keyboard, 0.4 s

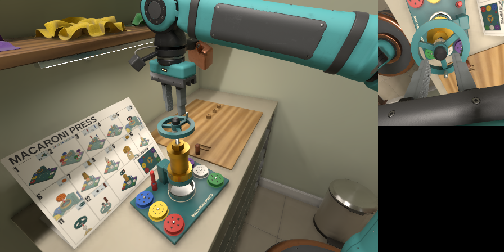R -45 226 457, 0 100 0, -76 0 65, 34. Camera 559, -2 52 85, 100 4 0

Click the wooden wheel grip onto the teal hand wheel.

> d13 r6 w44 z8
